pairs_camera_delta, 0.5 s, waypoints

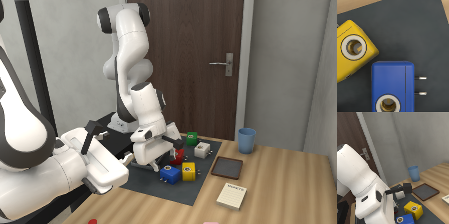R -137 89 685, 68 -33 65, 71 49 -50, 80. L -13 177 929, 29 94 15, -65 31 -70, 68. Camera 577, -3 -93 -38

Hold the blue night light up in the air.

R: position x=+0 y=+0 z=+0 | L: position x=+7 y=+26 z=+4 rotation rx=-0.2 ry=+0.4 rz=+0.1
